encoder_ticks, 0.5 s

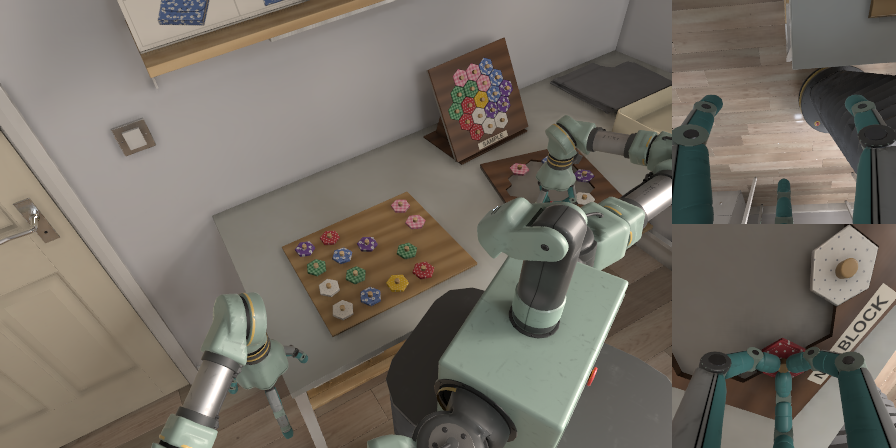R joints 84 117 -93 111 -120 96 9, 174 -615 818, 0 0 -100, -72 69 0, 9, tips 0 -13 132, 11 5 132, -11 5 132. L joints 96 56 -75 127 -122 131 -64, 375 252 959, 0 0 -100, 0 -100 0, 142, tips 0 82 147, 71 -41 147, -71 -41 147. Torso joints 263. Base. Camera -57 435 1781, 51 -50 -70, -78 -61 -14
3000,3377,985,3309,685,3145,2145,9,0,-13,132,11,5,132,-11,5,132,3145,2680,1194,3488,659,3533,1319,142,0,82,147,71,-41,147,-71,-41,147,263,0,0,2048

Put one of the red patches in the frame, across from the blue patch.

3000,3376,983,3310,685,3144,2146,23,0,-20,132,17,9,132,-17,9,132,3145,2680,1194,3488,659,3533,1320,142,0,82,147,71,-41,147,-71,-41,147,263,0,0,2048
